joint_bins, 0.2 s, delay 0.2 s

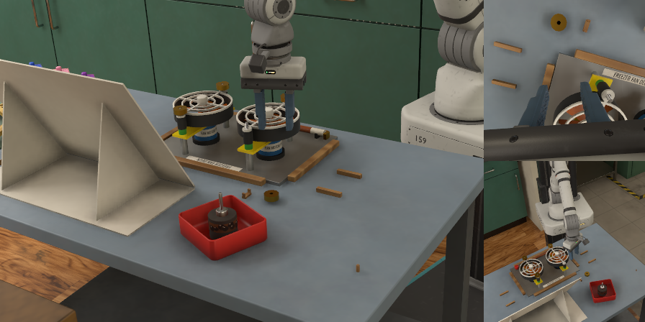R joints 8 22 101 0 57 137, 573 -74 118, 1 0 -100, 57 -82 0, 40. Torso joints 433. Base. Camera 1481 894 699, -58 -68 -44, -74 67 -7

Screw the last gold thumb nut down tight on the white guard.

122 141 118 129 125 103 92 128 128 128 128
